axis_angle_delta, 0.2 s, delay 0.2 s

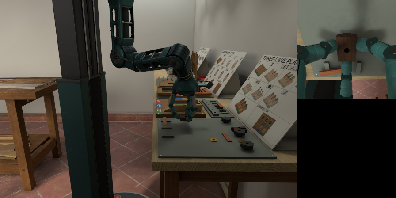R 329 -56 45, 1 0 -100, -35 -94 0, 31, tips 0 -24 153, 21 12 153, -20 12 152. Base. Camera 356 -823 321, -21 94 -26, 98 21 -1

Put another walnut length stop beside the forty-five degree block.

position: 0.1 8.0 3.8; rotation: 0.93 0.32 -0.18 0.1; gripper: 1.6; thumb: 0.0 0.7 -0.3; index: -0.8 -0.7 -0.3; middle: 0.5 -0.3 -0.2
base: 0.0 0.0 0.0
